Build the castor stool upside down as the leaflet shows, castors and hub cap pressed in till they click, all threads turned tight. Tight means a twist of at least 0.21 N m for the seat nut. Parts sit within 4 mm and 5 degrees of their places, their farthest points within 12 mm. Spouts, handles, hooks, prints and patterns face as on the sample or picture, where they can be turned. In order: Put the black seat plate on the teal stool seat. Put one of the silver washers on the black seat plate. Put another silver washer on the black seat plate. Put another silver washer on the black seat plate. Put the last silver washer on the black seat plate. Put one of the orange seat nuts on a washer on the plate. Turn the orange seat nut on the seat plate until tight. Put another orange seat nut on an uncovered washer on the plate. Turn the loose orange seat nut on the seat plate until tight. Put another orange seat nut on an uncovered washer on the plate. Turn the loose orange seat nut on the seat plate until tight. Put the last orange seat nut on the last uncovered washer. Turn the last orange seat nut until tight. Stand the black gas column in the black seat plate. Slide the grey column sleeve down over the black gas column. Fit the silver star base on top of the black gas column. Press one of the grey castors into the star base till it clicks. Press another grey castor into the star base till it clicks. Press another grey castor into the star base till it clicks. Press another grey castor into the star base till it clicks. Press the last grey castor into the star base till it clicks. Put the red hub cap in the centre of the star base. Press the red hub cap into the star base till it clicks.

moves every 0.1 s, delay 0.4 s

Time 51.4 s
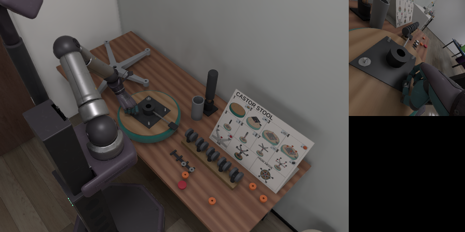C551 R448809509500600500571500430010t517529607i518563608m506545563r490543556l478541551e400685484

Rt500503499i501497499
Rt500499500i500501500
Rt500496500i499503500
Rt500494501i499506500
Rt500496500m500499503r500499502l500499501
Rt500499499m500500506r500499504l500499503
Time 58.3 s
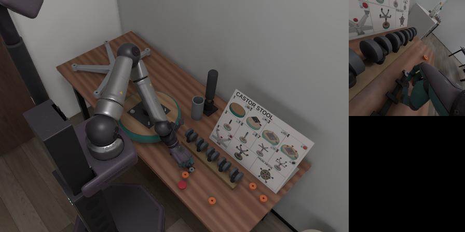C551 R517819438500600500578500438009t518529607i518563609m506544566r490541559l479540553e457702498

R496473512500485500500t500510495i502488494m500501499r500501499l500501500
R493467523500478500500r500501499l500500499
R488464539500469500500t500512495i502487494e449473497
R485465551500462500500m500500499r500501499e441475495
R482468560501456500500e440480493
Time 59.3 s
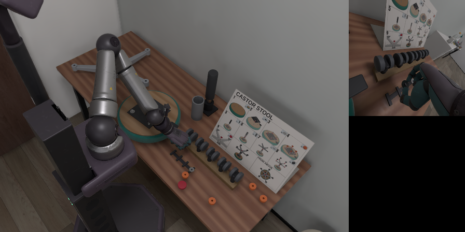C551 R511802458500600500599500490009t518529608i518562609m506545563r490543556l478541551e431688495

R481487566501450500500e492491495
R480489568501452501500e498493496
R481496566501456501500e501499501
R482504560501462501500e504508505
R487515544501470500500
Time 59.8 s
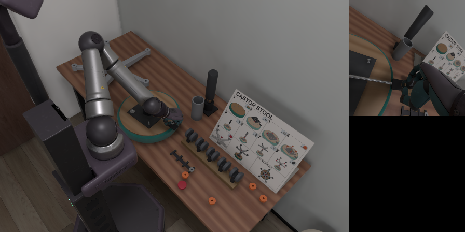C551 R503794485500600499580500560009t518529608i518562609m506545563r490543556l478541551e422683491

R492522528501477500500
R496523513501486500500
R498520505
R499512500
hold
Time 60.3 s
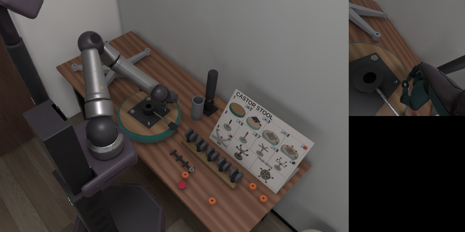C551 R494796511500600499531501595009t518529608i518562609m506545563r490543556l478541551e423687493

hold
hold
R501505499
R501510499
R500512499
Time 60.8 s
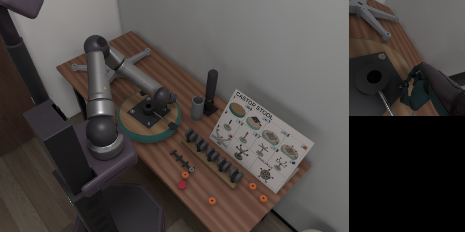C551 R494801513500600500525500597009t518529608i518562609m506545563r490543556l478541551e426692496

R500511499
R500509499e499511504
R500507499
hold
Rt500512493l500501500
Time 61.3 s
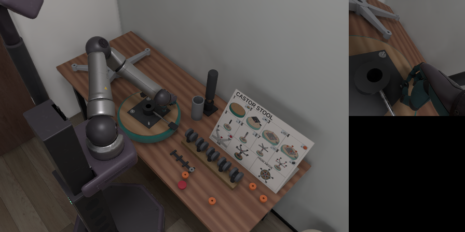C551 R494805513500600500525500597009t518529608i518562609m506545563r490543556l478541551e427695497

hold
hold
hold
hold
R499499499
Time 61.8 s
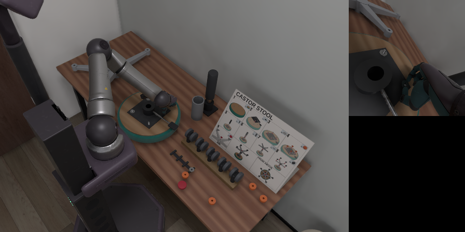C551 R494807513500600500525500597009t518529607i518562609m506545563r490543556l478542551e426697498

hold
hold
R499502499
R499505499
R499508499
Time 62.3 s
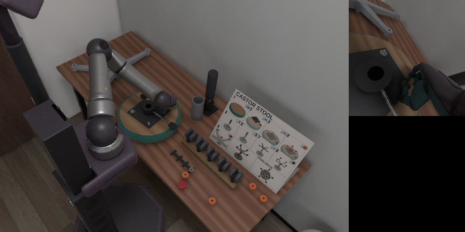C551 R494807513500600500525500597009t518530607i517562609m506545563r490543556l478542551e426697498

R499508499
hold
hold
hold
hold
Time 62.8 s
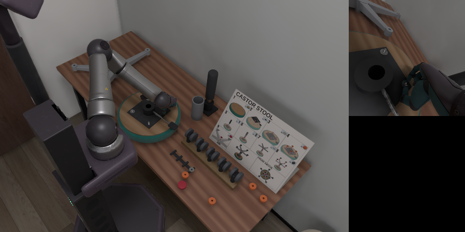C551 R494809513500600500525500597009t517530607i517563609m506545563r490543556l478542551e427699498

Rt500506497i502493496
Rt501500500i500499500
Rt500498500i500502500
Rt500495501i499504500
R500500499t499493500i499508499m500499503r500499502l500500501
Rt499497500i499508499m500500506r500498505l501497503
Rt500500499i500506498m500498507r500499504l501498503
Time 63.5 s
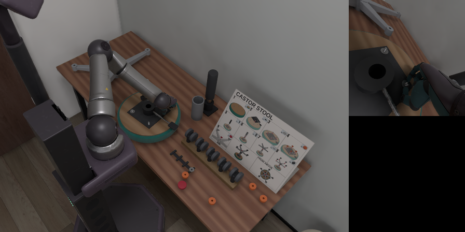C551 R494809513500600500525500597009t517530607i518563610m506545563r490543556l478542551e427699498

Ri500501499m500500506r500497504l501498505
Ri500498500m500500505r500498504l501499504
Rl501499504
Ri500498500m500500502
Rm500500501r500500502l500500502
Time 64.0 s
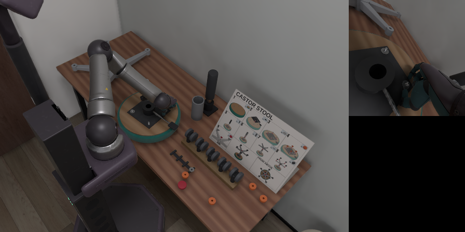C551 R494810513500600500525500597017t517525607i517571607m506543570r490541561l478540555e427699498

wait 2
R500492499r500501501
R500483497
R503472491e499477492
R506466481500499500500e502475491
R513466464500497500500e514479493
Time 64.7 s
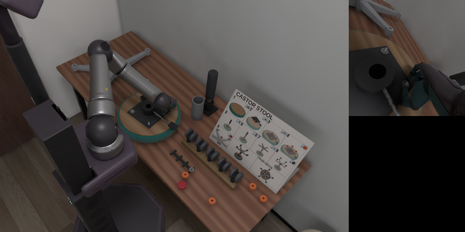C551 R494810513500600500525500597016t517525607i517569608m506544574r490540565l479539560e427699498

R520471448499494500500e529485496
R525479435499489501500e548497500
R527486429500484501500e563505501
R527492426500478501500e574515499
R527495425500474500500e580522494
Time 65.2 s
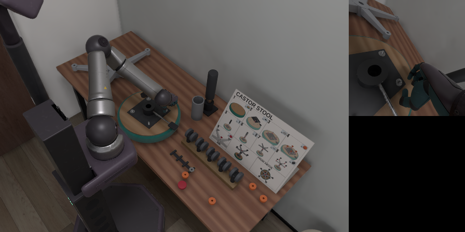C551 R498797503501600500522500598016t517525607i517569608m506544574r490540566l479539560e431690495

R528498425500470500500e583527488
R528501425500469501500e582530481
R527506425500470501500e581522470
R527511426500472501500e576519463
R526520429500477500500e572513454
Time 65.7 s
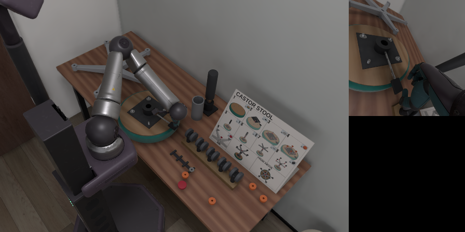C551 R509793475501600499495501600016t517525607i517569608m506544574r490540566l479539560e461696495

R525529433500482500500e564518454
R521538445500488500500
R515544459500493500500
R508542476500496500500
R503537487
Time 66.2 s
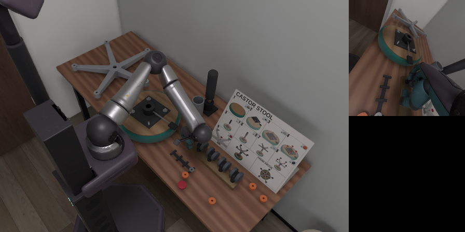C551 R523799442500600500453500588016t517525607i517569608m506544574r490540566l479539560e494704480

R501528495
R500521498
R500512500
hold
hold
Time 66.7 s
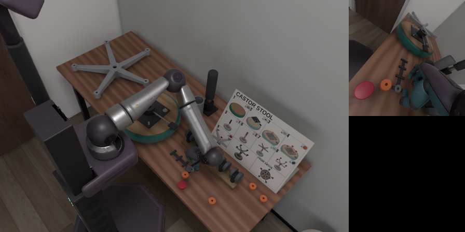C551 R527815431500600500447500585016t517525607i517569608m506544574r490540566l479539560e505716470

hold
R500506499
R500512500
R500516500
R499516500
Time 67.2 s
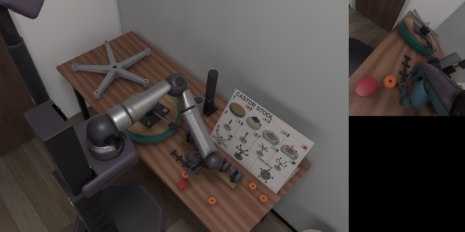C551 R527819431500600500447500585016t517525607i517569608m506544574r490540566l479539560e506718470

R499511500
hold
R500501499
hold
hold
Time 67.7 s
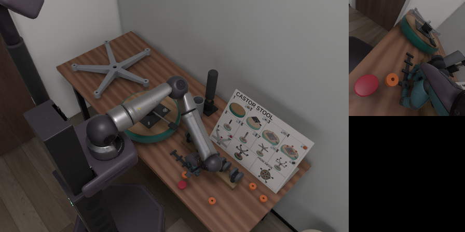C551 R527825431500600500447500585016t517525607i517569608m506544574r490540566l479539560e507722469

hold
Rt500505500i500495500
hold
Ri500495500
Ri500495500
Rt500498499i500499499
Rt500500498i500497498m500500498r500500498l500501498
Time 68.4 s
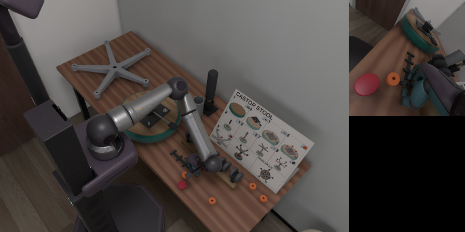C551 R527825431500600500447500585010t517529607i517565608m506544574r490540566l479539560e507722469

R499497500t500502498m500500497r500500497l501500497
R499493500i501496499m500500497l501500497
R499487500t500503500m500500497r500500497l501501497e496496505
R500484500m500500497r500500497l500500498e496493505
R500486500i500495498m500500497l500500498
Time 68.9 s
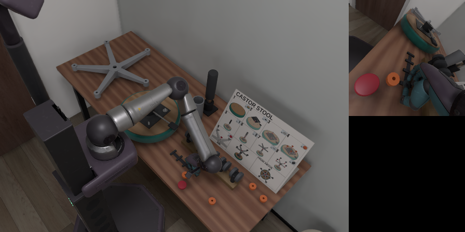C551 R527825431500600500447500585009t517529605i518563607m506544572r490540564l479539557e507722469

Rm500500497r500500497l500500498
R499496499m500500497l500501498
hold
Rm500501498r500501498l500501499
hold
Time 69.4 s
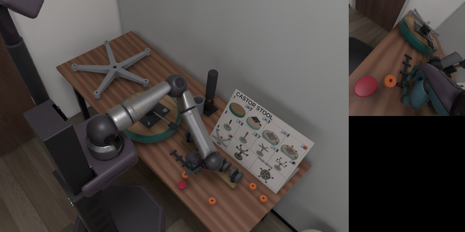C551 R527820431500600500447500585009t517530607i518563608m507544567r490540560l479540554e506719470

R500499499t500504498i501494498r500501499
R500492500500503500500t501507497i502491496r499501500
R500482501500506500500t501509495i502489494r499501499l500500499
R499468505500513500500t501511495i502487494m500500499l500501499
R498457511500519500500r500501498
R497450526500526500500m500500498r500501499
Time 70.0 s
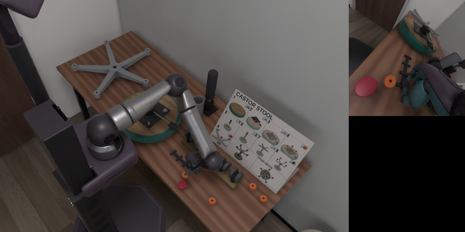C551 R527819431500600500448500585009t517530607i518563608m506545565r490541558l478541553e506719470

R495449542500532500500l500500499e460448525
R493458558500537500500e446449532
R492468568500541500500e434453535
R488479574500544500500e422457535
R482485575500546500500e411460531
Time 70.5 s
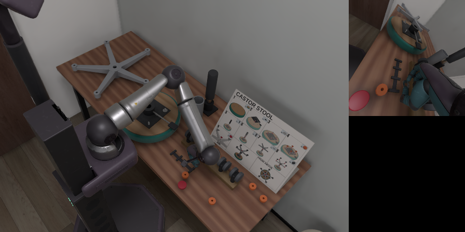C551 R527804436500600500470501595009t518530607i518562609m507545563r490543556l478542552e498702475

R469489570501548499500e398460524
R457489563501549499500e387460512
R442489550501549500500e379460496
R433490538500547500500t500511495i503487492e378463479
R426493526500545500500e383469465
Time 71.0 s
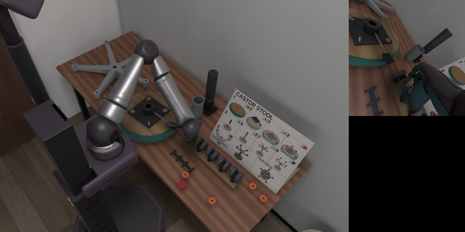C551 R520792469500600499539501592009t518530607i518563609m507545563r490543556l478542551e464683488

R423497518500542500500e393478456
R426506512500538500500e409493460
R433515509499533500500
R451525506499526500500
R470530504499520500500
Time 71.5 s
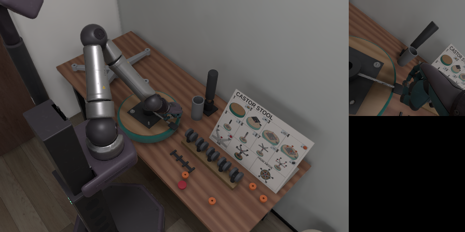C551 R492789486500600500588500547009t518530607i519563609m507545563r490543556l478542551e415669479

R486528501500512500500
R495522500
R499513499
hold
hold
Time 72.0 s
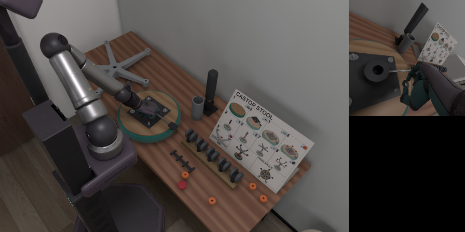C551 R473798489500600500599500510009t518530607i519563609m507545563r490543556l478542551e393676473

hold
hold
R501505499
R501510498
R501513498
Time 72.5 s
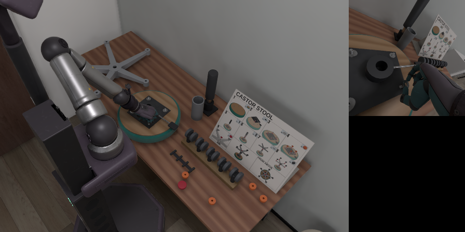C551 R472801489500600500600500509009t518530607i519563609m507545563r490543556l478542551e393679475

R501512499
R500509499
R500507499
hold
Rt500510496i502486491
hold
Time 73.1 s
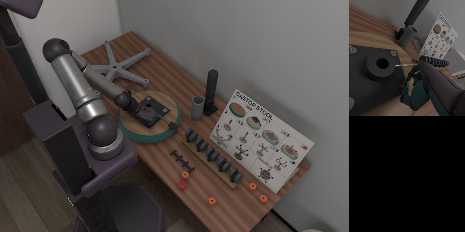C551 R473806488500600500600500509009t518530607i519563609m507545563r490543556l478542551e392684478

hold
R501503499
R500506499
R500508500
R500507499
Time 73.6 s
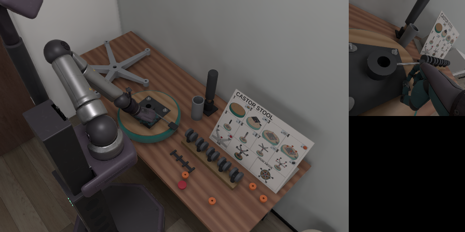C551 R473807488500600500600500509009t518530607i518562609m507545563r490543556l478542551e392685479

hold
R500502499
hold
hold
Rt500506498i501493497
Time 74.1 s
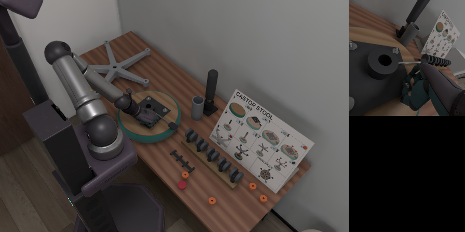C551 R473810488500600500600500509009t518530607i518562609m507545563r490543556l478542551e392688480

Rt500501500i500499500
Rt500498500i500502500
Rt500495501i500505500
Rt499494500i499507500m500499503r500499502l500499501
Rt499494500m500499507r500499504l501497503
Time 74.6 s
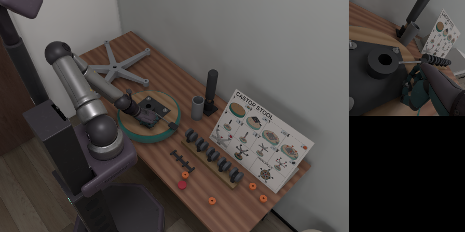C551 R473810488500600500600500509009t518529608i518562608m507545563r490543556l478542551e392688481

Rt499496499i499503500m500499509l500499504
Rt500499499r500499506l501499503
Rt500502499m500500505r500499505l500501504
Ri500501500r500499505l501499504
Rt500502500r500500502l501499504
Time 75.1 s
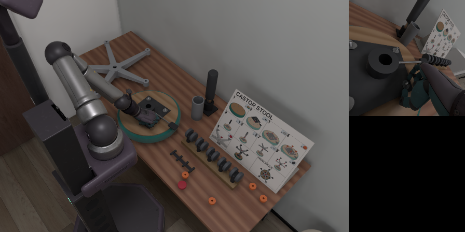C551 R473810489500600500600500509018t517523607i517568608m507544567r490542559l478540553e392689481

Rr500500502
hold
hold
R501492499
R501483499
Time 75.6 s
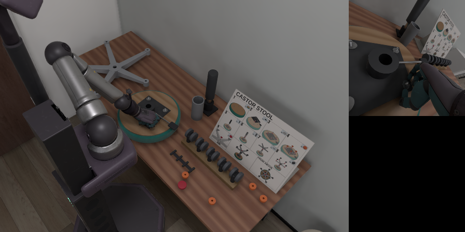C551 R473810489500600500600500509016t517525607i517569608m507543574r490540566l479539559e392689481

R500472499i500499500
R500466499
R500468499
R500474499
R500484499
hold
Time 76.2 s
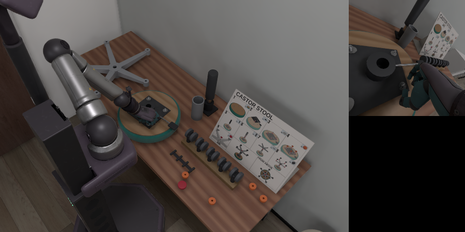C551 R473802489500600500600500509016t517525607i517569608m507543574r490540566l479539559e393680476

hold
hold
hold
Rt500500501i500501502m500500501
Rt501494509i500509511m499501512
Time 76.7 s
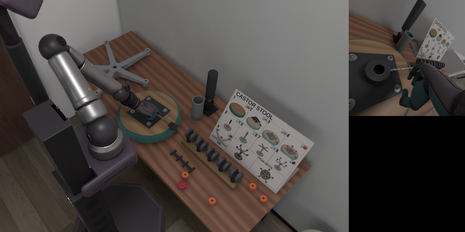C551 R473795489500600500600500509016t517525607i517568608m507543574r490540566l479539559e394673471

Rt500481516i501523517m498513534
Rt499470515i504531513m499544547
Rt498470508i506523506m501558538
Rm502542517
Rt499491499i504506499m501526502
hold
Ri501503499
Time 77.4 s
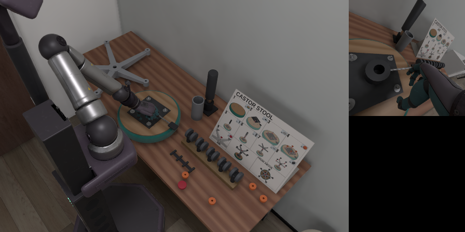C551 R473795489500600500600500509088t516493624i521602625m505590626r490540566l479539559e394673471

hold
R501496499t500512501i500488501m500488500
R502489498t500516501
R510481496t500515501i500487500m500488500
R521475492t499512500i500489500m500488500
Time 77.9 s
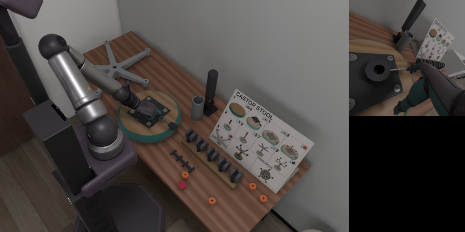C551 R473795489500600500600500509096t515488623i524605624m506606625r490540566l479539559e394673471

R537476486500499500500t499513500i500488500m500488500
R553483480500498500500t500512500i500488500m500488500
R564493475500497500500t500502500i499500500m500499500
R570502472500495500500t501507500i500497500m500497500r500500498l500501499e570502531
R568508466500494500500t500502500i500496500m500495500r500499500l500501500e574511531
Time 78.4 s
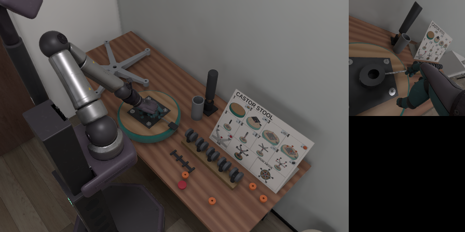C551 R481787486500600500599500510057t515511624i524583626m506584625r490540566l479539559e400666469

R563511458500492500500t500503500i500495500m500495500e575517529
R553512447500491500500t500501500i500499500m500499500r500500501l500500501e574523524
R541512437500491500500t500510498i500496499m500496499r500501498l500500499e573528520
R527512429500491500500t500501500i500499500m500499500r500501500l500499500
R514511425500492499500t500498500i500499500
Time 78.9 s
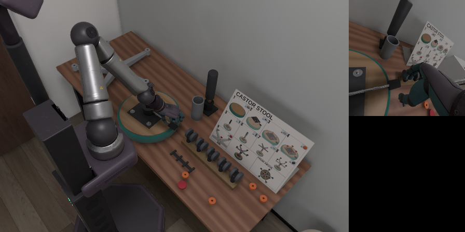C551 R507788475499600499598501517046t515517625i524578626m506578625r490540566l479540559e429667481

R505513424501493499500r500500501e578543504
R499517424501495500500e584550495
R497524431501496500500
R497531442
R497535458
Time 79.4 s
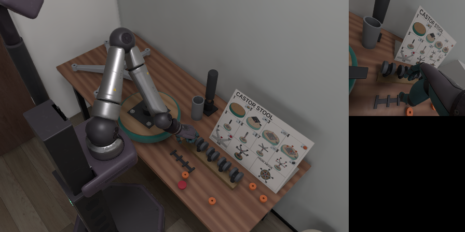C551 R520794443500600499595500531043t515518624i524576625m506576625r490541566l478539559e461680487

R498534475
R498529488e522535493
R499523495e510528500
R499516498e505518501
hold
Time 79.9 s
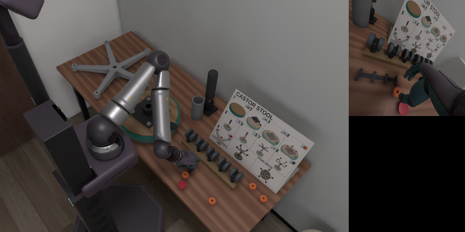C551 R519808423500600500594500533044t515517624i524576625m506576625r490540566l478539559e491703481

hold
hold
hold
R500505500
R500510499500499500500
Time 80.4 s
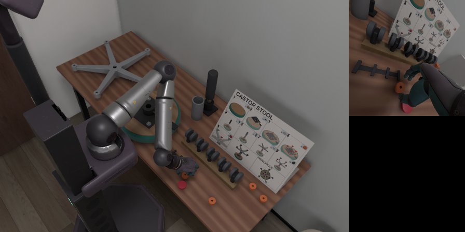C551 R519813422500600500594500533044t515517624i524576625m506576625r490540566l478539559e494711481

R500516499
R500519499
R499518499
R499514499
R499508499
hold
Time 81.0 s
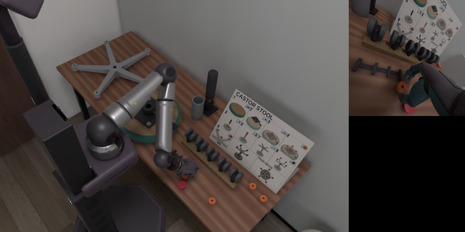C551 R519818422500600500594500534044t515517624i524576625m506576625r490540566l478539559e496715480

hold
R499500499
R498494499i500502501
R499488499e494489505
R499482499
